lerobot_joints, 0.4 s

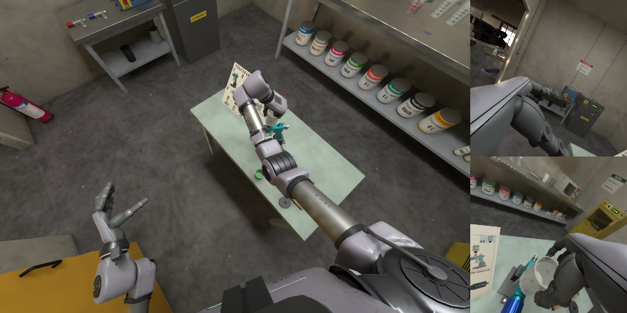R joints 46 -4 51 -40 -109 103, 595 -337 332, -1 -2 -100, -33 -94 2, 42, tips 13 7 124, 24 84 126, 5 45 63, -12 43 56, -28 40 51. L joints -40 23 139 -36 -25 121, 383 286 452, 78 -52 -36, -61 -76 -22, 96, tips 15 12 123, 26 -105 124, 5 -106 125, -16 -106 122, -40 -102 103. Torso joints 711. Base. Head -18 69. Camera 213 -17 958, 34 -11 -93, -31 -95 0
{"right_j1.pos": 46.2, "right_j2.pos": -4.4, "right_j3.pos": 51.0, "right_j4.pos": -40.4, "right_j5.pos": -109.1, "right_j6.pos": 103.1, "right_grip.pos": 44, "right_thumb_x.pos": 13.3, "right_thumb_y.pos": 7.4, "right_thumb_z.pos": 124.0, "right_index_x.pos": 23.9, "right_index_y.pos": 84.3, "right_index_z.pos": 125.6, "right_middle_x.pos": 5.0, "right_middle_y.pos": 45.5, "right_middle_z.pos": 62.8, "right_ring_x.pos": -11.8, "right_ring_y.pos": 42.9, "right_ring_z.pos": 56.1, "right_little_x.pos": -27.7, "right_little_y.pos": 39.8, "right_little_z.pos": 51.2, "left_j1.pos": -39.8, "left_j2.pos": 23.3, "left_j3.pos": 138.6, "left_j4.pos": -35.7, "left_j5.pos": -25.0, "left_j6.pos": 120.9, "left_grip.pos": 100, "left_thumb_x.pos": 15.0, "left_thumb_y.pos": 12.0, "left_thumb_z.pos": 123.1, "left_index_x.pos": 25.9, "left_index_y.pos": -105.4, "left_index_z.pos": 124.4, "left_middle_x.pos": 5.0, "left_middle_y.pos": -106.2, "left_middle_z.pos": 125.3, "left_ring_x.pos": -16.1, "left_ring_y.pos": -106.3, "left_ring_z.pos": 121.7, "left_little_x.pos": -39.7, "left_little_y.pos": -102.0, "left_little_z.pos": 103.2, "t1.pos": 710.8, "forward.pos": 0.0, "left.pos": 0.0, "turn_left.pos": 0.0, "pan.pos": -17.9, "tilt.pos": 68.8}

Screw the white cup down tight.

{"right_j1.pos": 33.6, "right_j2.pos": -4.0, "right_j3.pos": 74.0, "right_j4.pos": -39.8, "right_j5.pos": -94.1, "right_j6.pos": 65.8, "right_grip.pos": 51, "right_thumb_x.pos": 14.3, "right_thumb_y.pos": 2.9, "right_thumb_z.pos": 123.9, "right_index_x.pos": 24.3, "right_index_y.pos": 89.0, "right_index_z.pos": 125.6, "right_middle_x.pos": 5.0, "right_middle_y.pos": 44.0, "right_middle_z.pos": 72.3, "right_ring_x.pos": -11.6, "right_ring_y.pos": 40.9, "right_ring_z.pos": 64.1, "right_little_x.pos": -27.4, "right_little_y.pos": 37.9, "right_little_z.pos": 58.4, "left_j1.pos": -39.6, "left_j2.pos": 22.9, "left_j3.pos": 138.7, "left_j4.pos": -35.0, "left_j5.pos": -25.0, "left_j6.pos": 119.9, "left_grip.pos": 100, "left_thumb_x.pos": 15.0, "left_thumb_y.pos": 11.9, "left_thumb_z.pos": 123.1, "left_index_x.pos": 25.9, "left_index_y.pos": -105.4, "left_index_z.pos": 124.4, "left_middle_x.pos": 5.0, "left_middle_y.pos": -106.2, "left_middle_z.pos": 125.3, "left_ring_x.pos": -16.1, "left_ring_y.pos": -106.3, "left_ring_z.pos": 121.7, "left_little_x.pos": -39.7, "left_little_y.pos": -102.0, "left_little_z.pos": 103.2, "t1.pos": 710.8, "forward.pos": 0.2, "left.pos": 0.1, "turn_left.pos": 0.0, "pan.pos": -17.8, "tilt.pos": 68.8}
